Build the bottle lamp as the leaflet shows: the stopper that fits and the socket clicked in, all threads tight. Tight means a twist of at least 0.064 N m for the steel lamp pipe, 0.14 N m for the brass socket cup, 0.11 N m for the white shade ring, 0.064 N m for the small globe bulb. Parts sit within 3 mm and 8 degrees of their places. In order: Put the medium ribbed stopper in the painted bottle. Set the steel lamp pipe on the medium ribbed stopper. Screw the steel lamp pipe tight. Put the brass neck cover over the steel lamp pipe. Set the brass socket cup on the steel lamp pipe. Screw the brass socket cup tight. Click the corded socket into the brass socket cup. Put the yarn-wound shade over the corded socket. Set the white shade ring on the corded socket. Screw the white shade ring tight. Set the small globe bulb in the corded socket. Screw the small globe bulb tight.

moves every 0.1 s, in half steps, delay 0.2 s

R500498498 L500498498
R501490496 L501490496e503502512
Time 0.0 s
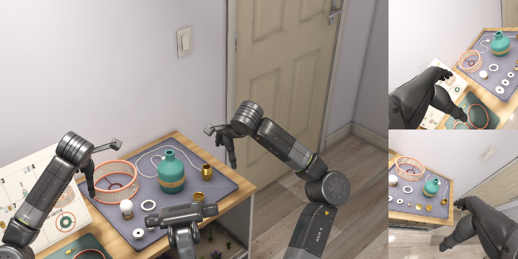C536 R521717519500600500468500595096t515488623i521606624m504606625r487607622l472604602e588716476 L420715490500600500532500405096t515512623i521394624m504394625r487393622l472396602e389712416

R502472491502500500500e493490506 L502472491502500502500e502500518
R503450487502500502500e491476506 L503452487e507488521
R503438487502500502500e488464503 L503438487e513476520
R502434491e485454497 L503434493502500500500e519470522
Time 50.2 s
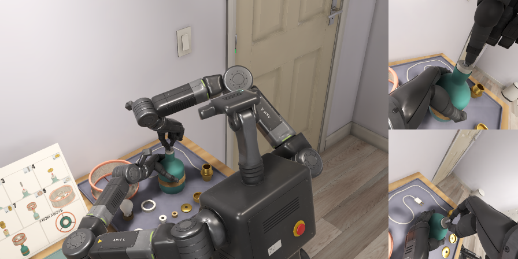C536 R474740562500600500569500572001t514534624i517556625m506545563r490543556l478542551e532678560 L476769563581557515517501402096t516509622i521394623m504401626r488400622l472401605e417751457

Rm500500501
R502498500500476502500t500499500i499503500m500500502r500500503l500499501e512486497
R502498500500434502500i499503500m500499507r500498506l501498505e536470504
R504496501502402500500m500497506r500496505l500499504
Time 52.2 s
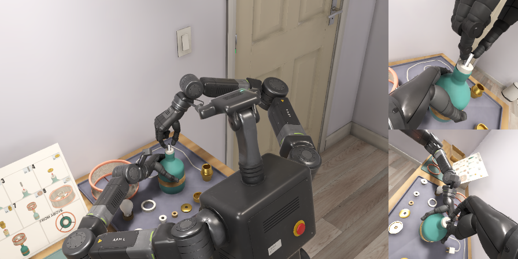C536 R473739563500600500415500447007t515531624i515562625m507544574r490540566l478539559e566710593 L476769563581557515517501402096t515509622i521394623m504401626r488400622l472401605e417751457

R499498496502384500500t500503500i501496500
R502498498502396502500t500503500i501496500
R502498498500436500500t500503500i501496500
R502498500500480500500t500499500i500498500
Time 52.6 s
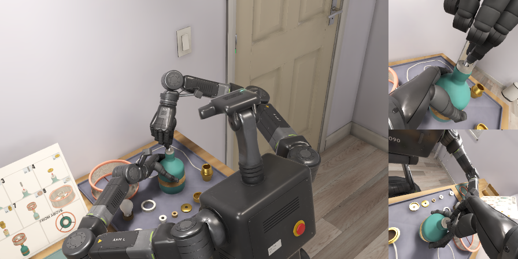C536 R473739562500600500477500403001t515535624i516558625m507544574r490540566l478539559e550716590 L476769563581557515517501402096t516509622i521394623m504401626r488400622l472401605e417751457

R502498500502504500500t500505498i500495498m500500499r500500499
R502498500502520500500t501511497i502490496m500500497r500500497l501500497e516494507
R502498500502554500500t501514495i502487494
R502498502500590500500i502488495m500500497r500500497e583496533
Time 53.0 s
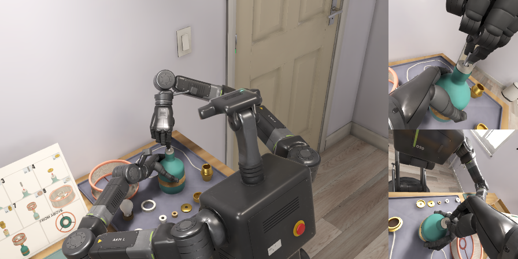C536 R473739562500600500492500400000t515535624i516556625m507544574r490540565l478539559e543716587 L476769563581557515517501402096t516509622i521394623m504401626r488400622l472401605e417751457

R504498501500608502500t501512496i501489496m500500497r500500497l501500498
R504496501500612502500t502513496i502488496m500500497l501500498e591476523
R502496500500612502500t503513496m500500497r500500497l500500498
R502496500498612502500m500500497l500500498
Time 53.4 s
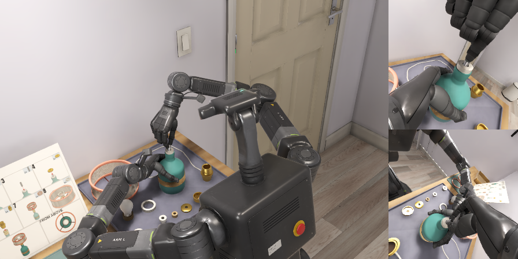C536 R473739562500600501438501421000t514536623i516556625m507544569r490540561l479539556e556715592 L476769563581557515517501402096t516509622i521394623m504401626r488400622l472401605e417751457

R502498500498610502500m500500497r500501497l500500498e546442494
R502498500498610502500
R502498500500608500500t504513496i502487495m500500497l500501498
R502498500500608500500
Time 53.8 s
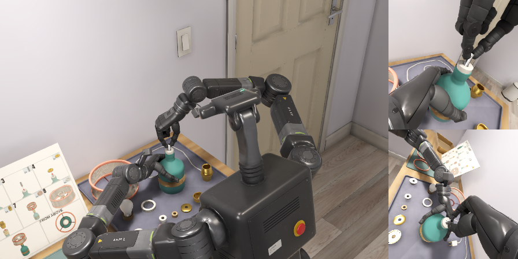C536 R473739563500600500401500484000t514537624i516556625m507544566r490540558l479539553e569707593 L476769563581557515517501402096t516509622i521394623m504401626r488400622l472401605e417751457

R502498498500612500500m500501498r499501499
R502498498498612502500e437440459
R502498498498614502500r500501499l500501499
R504498499500614500500e416452445
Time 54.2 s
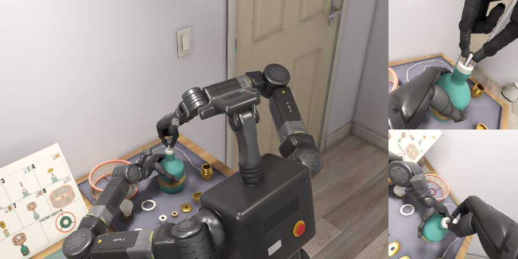C536 R473739563500600500417500555000t514537624i516556625m507545563r490541557l479540552e566694588 L476769563581557515517501402096t516509622i521394623m504401626r488400622l472401605e417751457

R503500497500614498500
R502500498500614498500r499502499l500501500e410472438
R502500498498612500500e419468430
R503500497500612500500e429460420
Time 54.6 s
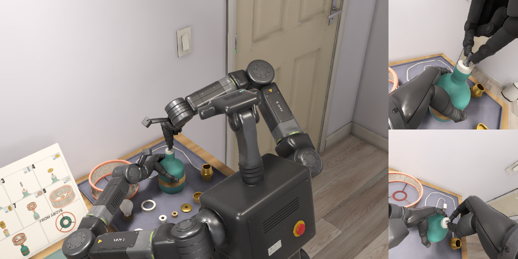C536 R474739563500600500478500598000t514536624i516555625m507545563r490542556l478541551e550685578 L476769563581557515517501402096t516509622i521394623m504401626r488400622l472401605e417751457

R503498497500612500500
R502498498500608500500t504510497i502490497
R502500498500572500500t501504499i501496499
Rt500499500i500500499e484502485
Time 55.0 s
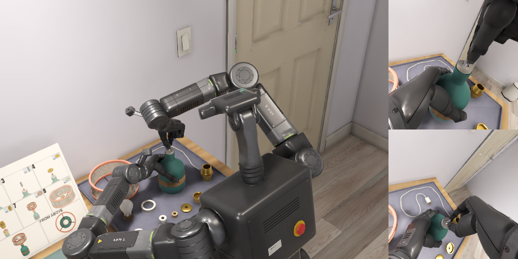C536 R474739562500600500552500586000t514536624i516555625m507545563r489543556l478542551e536678564 L476769563581557515517501402096t516509622i521394623m504401626r488400622l472401605e417751457

Rt500498500i500501499
Rt500498500i499501500
Rt500498500i499502500
Rt500497500i499503500
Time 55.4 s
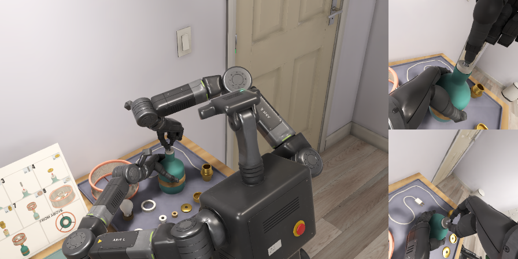C536 R474739562500600501569499572002t514535624i516558625m507545563r489543556l478542551e531680561 L476769563581557515517501402096t516509622i521394623m504401626r488400622l472401605e417751457

Rt500498500
R502498502500478500500m500500501r500499501l500499501e513482493
R502498502498438500500t501499500i500502500m500498504r500498503l501498503e537466500
R504496501500406500500m500497505r501497504l501497504
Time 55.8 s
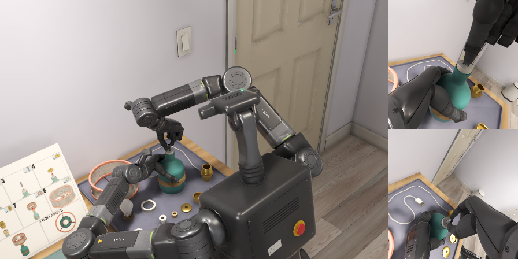C536 R473740562500600501568500573006t514532624i516560625m507545563r489543556l478542551e531680560 L476769563581557515517501402096t516509622i521394623m504401626r488400622l472401605e417751457

R504496501500388500500m499500505r500499506l500499504
R502498502500386502500m499500504r500499504l500499503
R500498502500386502500m500500503
R502498500500386500500m500500502r500500502l501500502
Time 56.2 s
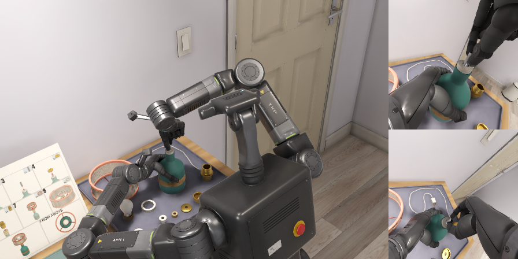C536 R474739562500600500512500599007t515531624i516562625m506543569r490541561l478540555e541675564 L476769563581557515517501402096t516509622i521394623m504401626r488400622l472401605e417751457

R502496500500386500500m500500502r500500502
R502496500500386500500m500500502r500500502l501500502e586548565
R502498500500386502500m500500502r500500502
R502498500500388502500m500500502l500500502
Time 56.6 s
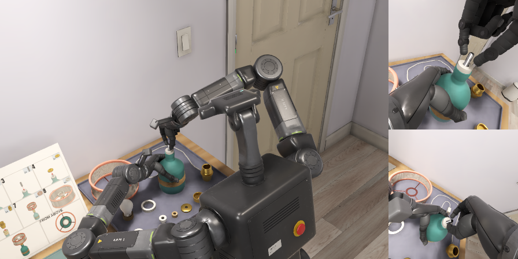C536 R473739563500600500440500580006t515531624i516562625m506543572r490540564l478539558e557679577 L476769563581557515517501402096t516509622i521394623m504401626r488400622l472401605e417751457

R500498502500392500500m500501502l500500501e545570545
R500498502500394500500
R500498498500398500500e502592536
R500500500500396502500e473616535
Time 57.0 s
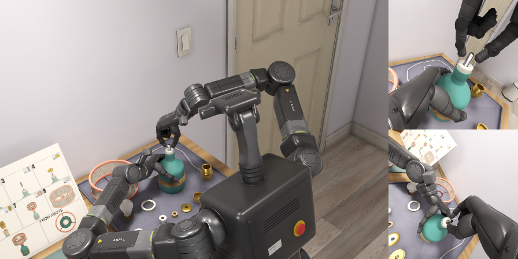C536 R473739563500600500401500517007t515531624i516562625m506543574r490540566l478539560e570691587 L476769563581557515517501402096t516509622i521394623m504401626r488400622l472401605e417751457

R500500500500394500500
R502500500500388500500t501501500i500498500
R501498496500386500500t500504500i500496500
R501498496500386500500
